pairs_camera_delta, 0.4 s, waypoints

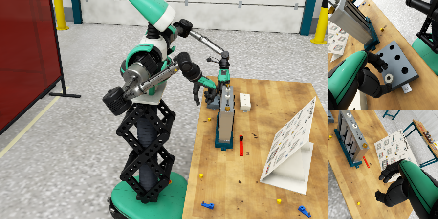R 162 -34 1420, -2 88 48, 91 -19 37, 29, tips 16 25 124, 24 69 125, 7 69 125, -10 40 66, -21 39 59. L 352 -119 2166, -2 87 48, 16 -48 86, 36, tips 15 -21 124, 24 -72 126, 6 -72 125, -10 -40 66, -21 -39 60. Base. Camera 1012, 0 -87 -49

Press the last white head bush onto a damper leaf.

R: position x=+0 y=+0 z=+0 grip=+1 thumb thumb_x=+0 thumb_y=+0 thumb_z=+0 index index_x=+0 index_y=+0 index_z=+0 middle middle_x=+0 middle_y=+0 middle_z=+0 ring ring_x=+0 ring_y=+0 ring_z=-1 little little_x=+0 little_y=+0 little_z=+0 | L: position x=+1 y=+5 z=+2 rotation rx=+0.0 ry=+0.0 rz=-0.1 grip=-1 thumb thumb_x=+0 thumb_y=+0 thumb_z=+0 index index_x=+0 index_y=+0 index_z=+0 middle middle_x=+0 middle_y=+0 middle_z=+0 ring ring_x=-1 ring_y=+0 ring_z=+0 little little_x=+0 little_y=+0 little_z=+0 | base forward=+0 left=+0 turn_left=+0.0
